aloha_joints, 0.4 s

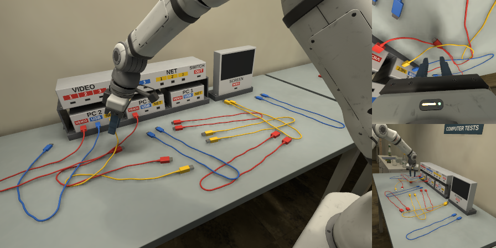R joints -14 35 89 21 38 -49, 691 205 85, 27 30 -91, -74 68 0, 29. Torso joints 404. Camera 141 381 412, 65 -55 -53, -67 -74 -5
[-0.239, 0.604, 1.554, 0.374, 0.668, -0.848, 0.27, 0.404]

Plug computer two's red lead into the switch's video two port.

[-0.294, 0.572, 1.612, 0.174, 0.540, -0.350, 0.27, 0.404]
